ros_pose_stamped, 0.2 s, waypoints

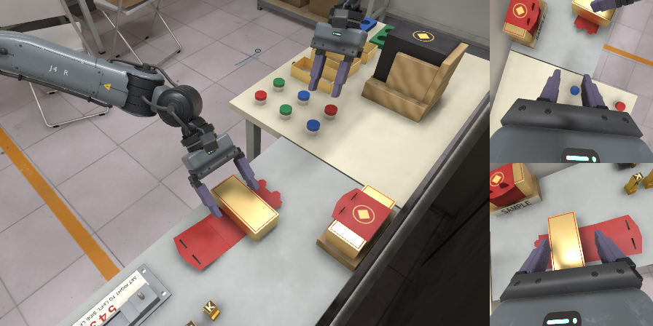R 456 -193 63, 69 -6 -72, -12 -99 -3, 86. L 460 86 175, 15 -47 -87, -98 -18 -7, 41. Camera 729 -435 611, -45 45 -77, 73 69 -2
right_pose: {position: {x: 0.4562, y: -0.1931, z: 0.0632}, orientation: {x: 0.925, y: -0.060, z: 0.374, w: 0.006}}
right_gripper: {position: 0.0855}
left_pose: {position: {x: 0.4595, y: 0.0856, z: 0.1754}, orientation: {x: 0.737, y: -0.626, z: 0.215, w: 0.135}}
left_gripper: {position: 0.0413}

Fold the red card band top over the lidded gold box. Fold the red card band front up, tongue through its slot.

right_pose: {position: {x: 0.4523, y: -0.2307, z: 0.0712}, orientation: {x: 0.925, y: -0.071, z: 0.371, w: -0.032}}
right_gripper: {position: 0.0455}
left_pose: {position: {x: 0.4609, y: 0.0511, z: 0.1472}, orientation: {x: 0.822, y: -0.498, z: 0.241, w: 0.132}}
left_gripper: {position: 0.0012}
